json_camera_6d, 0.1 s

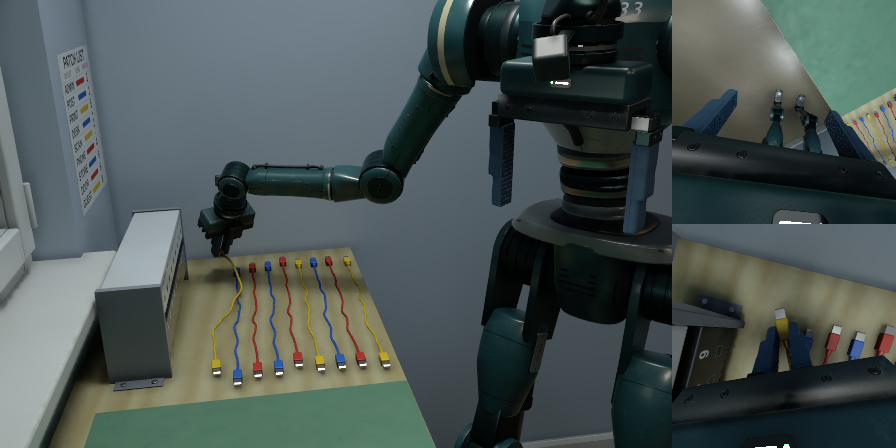R -258 56 1541, -26 69 67, 81 -22 54, 14. L 198 -18 601, 4 94 33, -73 -20 65, 110. Base. Camera 615, -4 -94 -33
{"right": {"position": [-0.258, 0.056, 1.541], "rotation": [-0.527, -0.684, 0.504, 0.809, -0.224, 0.543], "gripper": 0.014}, "left": {"position": [0.198, -0.018, 0.601], "rotation": [-0.679, 0.266, -0.684, -0.733, -0.200, 0.650], "gripper": 0.110}, "base": [0.000, 0.000, 0.000]}

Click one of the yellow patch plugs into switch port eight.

{"right": {"position": [-0.255, 0.050, 1.525], "rotation": [-0.630, -0.652, 0.422, 0.708, -0.259, 0.657], "gripper": 0.000}, "left": {"position": [0.198, -0.018, 0.601], "rotation": [-0.679, 0.266, -0.684, -0.733, -0.200, 0.650], "gripper": 0.110}, "base": [0.000, 0.000, 0.000]}
